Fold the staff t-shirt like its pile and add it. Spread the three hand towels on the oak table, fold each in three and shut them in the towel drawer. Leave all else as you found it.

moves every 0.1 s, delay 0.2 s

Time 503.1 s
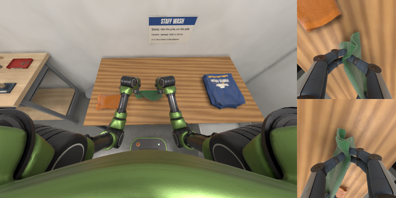C563 R520683363500600503545503411006t500489643i512512644m488512645e549652265 L473683363500600503543497590000t500508642i512493644m488492644e448652264 E500563

R500521494 L500521495
R500520495 L499521495
R500520495 L499521495
R500520496499500500500 L499520495499500500500
R500519496498500500500 L500518496498500500500
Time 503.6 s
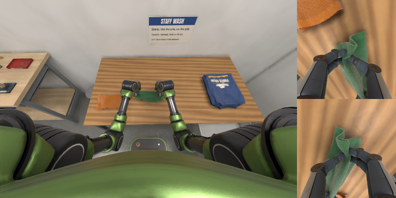C563 R520693361500600503545503411006t500489643i512512644m488512645e550653262 L473693361500600503543497590000t500508642i512493644m488492644e447653260 E500563

R500516496 L500515496
R500512497499500500500 L500512497498500500500
R501509498499500500500 L500509498
R501506498
L500502499
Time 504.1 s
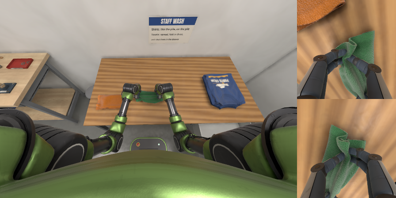C563 R520700360500600501544501410006t500489643i512512644m488512645e550653261 L473700359500600501543499590000t500508642i512493644m488492644e447653259 E500563

hold
hold
R500498500 L500498500
R500496501 L500496501
R500493502 L500493502
R500492503501500500500 L499492503501500500500
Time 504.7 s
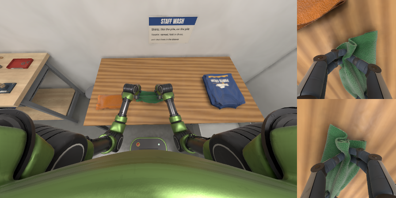C563 R520702360500600500544500410006t500489643i512512644m488512645e550653261 L473702359500600500543500590000t500508642i512493644m488492644e447653259 E500563

R500490504 L499490504
R500489505 L500489504
R500487506501500500500 L500487505501499500500
R501486507 L500486506
R501484507502501500500 L500484508502499500500
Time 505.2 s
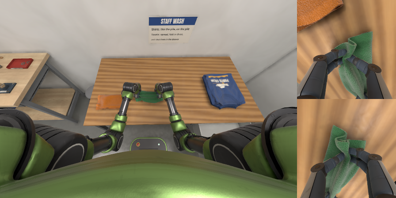C563 R520698361500600501544501410006t500489643i512512644m488512645e550653262 L473698361500600501543499590000t500508642i512493644m488492644e447653261 E500563

R500483508 L500483509
R500482509502501500500 L500482510
R500481511 L499482510501500500500
R500480513502500500500 L499480512502499500500
R500478515 L500478515
